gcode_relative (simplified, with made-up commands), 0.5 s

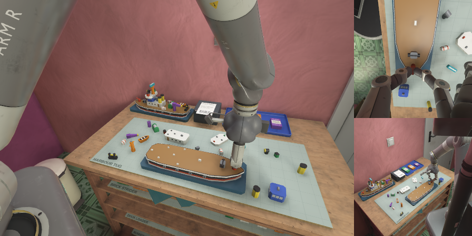R 585 -87 90, 0 0 -100, 89 45 0, 1, tips 0 -13 175, 30 122 159, 0 11 178, -30 123 159. Base. Camera 191 -269 505, 56 64 -53, 73 -68 -5

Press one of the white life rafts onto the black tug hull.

G91 G1 X3.3 Y4.2 Z8.6 A0.3 B-0.4 C3.7 S29.5
M100 (thumb) 0.0 -12.5 0.0
M100 (index) 0.0 1.0 -1.1
M100 (middle) 0.0 12.7 0.0
